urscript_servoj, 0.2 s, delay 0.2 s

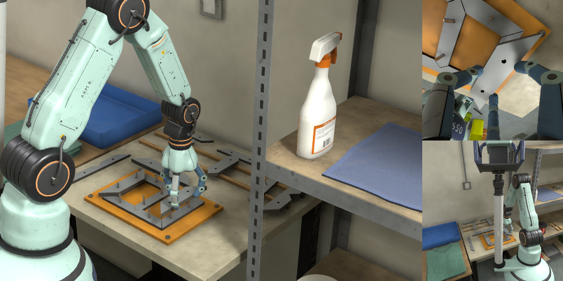R joints -17 22 125 -3 26 86, 351 121 76, -1 2 -100, 39 -92 -2, 61, tips 0 -25 148, 38 24 146, -38 24 147. Torso joints 273. Base. Camera -281 -1295 1059, 40 79 -47, 89 -45 1
servoj([-0.2994, 0.3825, 2.1871, -0.0449, 0.4464, 1.5043])
rq_move(146)
set_thumb([0.000, -0.025, 0.148])
set_index([0.038, 0.024, 0.146])
set_middle([-0.038, 0.024, 0.147])
set_torso([0.273])
set_base([0.000, 0.000, 0.0000])

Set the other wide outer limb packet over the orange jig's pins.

servoj([-0.2955, 0.4093, 2.1819, -0.0494, 0.4269, 1.5049])
rq_move(173)
set_thumb([0.000, 0.003, 0.134])
set_index([0.035, 0.005, 0.144])
set_middle([-0.036, 0.006, 0.145])
set_base([0.000, 0.000, 0.0001])
